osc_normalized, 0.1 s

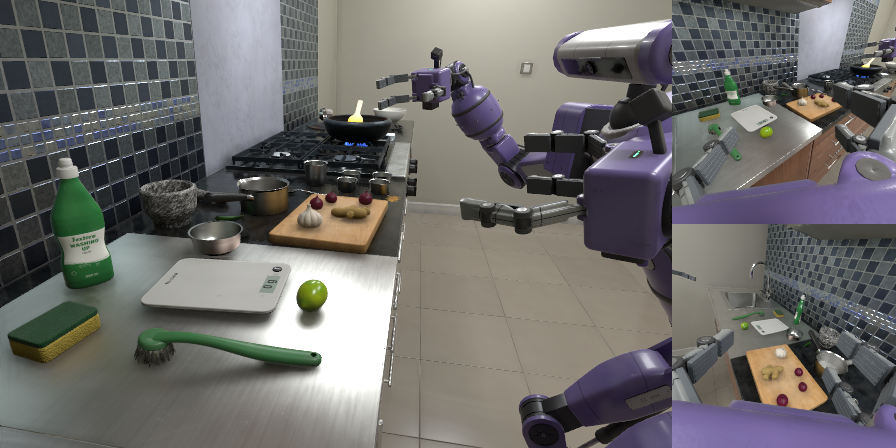R 536 -302 297, 52 83 -17, 84 -54 -3, 128. L 374 310 251, 79 -60 -13, -57 -80 20, 128. Camera 454 816 382, 20 -91 -36, -98 -22 1

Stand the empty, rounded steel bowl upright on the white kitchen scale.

[0.000, 0.000, 0.000, 0.000, 0.000, 0.000, -1.00, 0.127, -0.058, -0.033, 0.007, 0.034, -0.032, -1.00]
